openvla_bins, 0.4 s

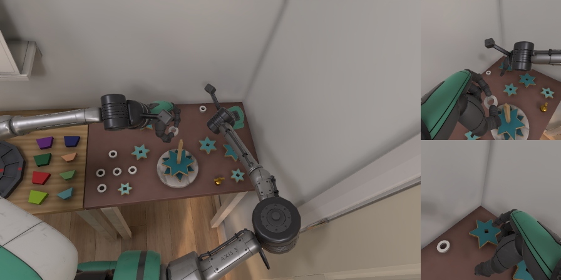R 49 -80 971, -33 12 93, 87 -34 36, 59, tips 15 -3 125, 15 97 125, 6 43 74, -10 40 66, -22 39 60. L -100 -23 736, 25 59 77, -30 80 -52, 10, tips 18 -28 107, 19 -63 108, 6 -45 63, -10 -43 56, -22 -41 51. Base. Camera 1667, 15 -49 -86

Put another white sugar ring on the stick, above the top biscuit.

142 120 154 114 167 198 156 128 128 128 128 128 128 128 128 128 128 128 128 128 128 128 128 128 128 128 128 128 0 128 128 128 128 128 128 128 128 128 128 128 128 128 128 128 128 128 128
